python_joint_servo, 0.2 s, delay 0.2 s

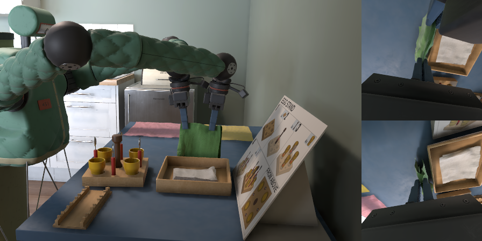R joints 114 30 -113 85 -62 86 42, 854 -124 142, -14 2 -99, 12 -99 -3, 8. L joints 109 15 -100 96 99 -80 86, 761 -132 141, 15 -2 -99, 13 -99 4, 3. Torso joints 462. Base. Camera 994 -1276 419, -21 95 -22, 98 22 2
right.servo_j([1.988, 0.518, -1.972, 1.482, -1.086, 1.502, 0.731])
right.gripper.move(0.008)
left.servo_j([1.907, 0.270, -1.751, 1.667, 1.731, -1.402, 1.503])
left.gripper.move(0.003)
torso.move(0.462)
base.move(0.000, 0.000, 0.000)

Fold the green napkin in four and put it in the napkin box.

right.servo_j([1.975, 0.571, -1.971, 1.483, -1.090, 1.501, 0.683])
right.gripper.move(0.006)
left.servo_j([1.895, 0.206, -1.751, 1.612, 1.728, -1.396, 1.513])
left.gripper.move(0.000)
